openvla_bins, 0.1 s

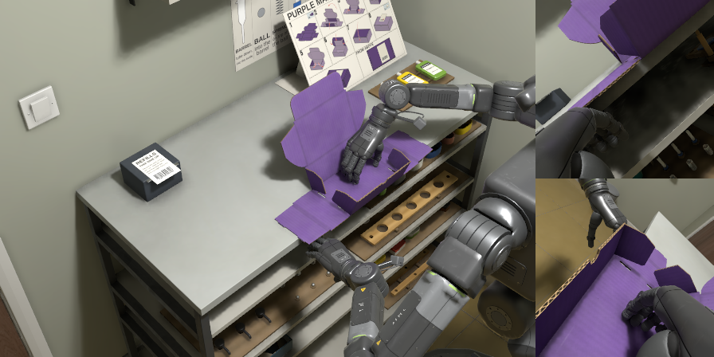R 262 -19 1852, 0 72 70, -71 49 -50, 73, tips 14 1 124, 21 90 125, 4 89 125, -13 90 122, -27 91 109. L 155 215 1751, -19 38 90, 46 85 -26, 73, tips 15 -3 125, 22 -90 126, 4 -91 126, -13 -91 121, -27 -89 109. Base. Camera 2177, -3 -73 -68

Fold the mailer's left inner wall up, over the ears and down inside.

128 128 128 128 128 128 155 128 128 128 128 128 128 128 128 128 128 128 128 128 128 128 127 120 119 125 133 130 194 128 128 128 128 128 128 128 128 128 128 128 128 128 128 128 128 128 128
